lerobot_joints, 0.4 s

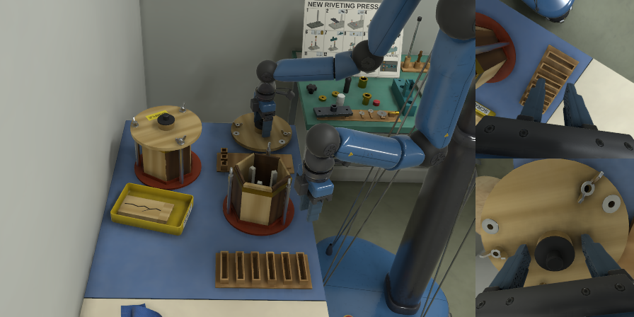R joints 3 9 70 0 -78 -26, 475 -235 35, 0 0 -100, -40 92 0, 78. L joints 27 -10 124 0 -114 0, 327 339 216, 0 0 -100, -45 89 0, 30. Torso joints 828. Base. Camera 448 1275 1149, 5 -76 -64, -99 -11 5
{"right_j1.pos": 2.8, "right_j2.pos": 8.6, "right_j3.pos": 69.7, "right_j4.pos": 0.1, "right_j5.pos": -78.3, "right_j6.pos": -26.3, "right_grip.pos": 83, "left_j1.pos": 26.6, "left_j2.pos": -10.3, "left_j3.pos": 123.6, "left_j4.pos": 0.1, "left_j5.pos": -113.6, "left_j6.pos": 0.0, "left_grip.pos": 32, "t1.pos": 827.9, "forward.pos": 0.0, "left.pos": 0.0, "turn_left.pos": 0.0}

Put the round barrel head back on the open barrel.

{"right_j1.pos": 2.8, "right_j2.pos": 8.6, "right_j3.pos": 69.7, "right_j4.pos": 0.1, "right_j5.pos": -78.2, "right_j6.pos": -26.4, "right_grip.pos": 42, "left_j1.pos": 26.6, "left_j2.pos": -10.3, "left_j3.pos": 123.6, "left_j4.pos": 0.1, "left_j5.pos": -113.6, "left_j6.pos": 0.0, "left_grip.pos": 32, "t1.pos": 827.8, "forward.pos": -0.1, "left.pos": 0.1, "turn_left.pos": 0.0}
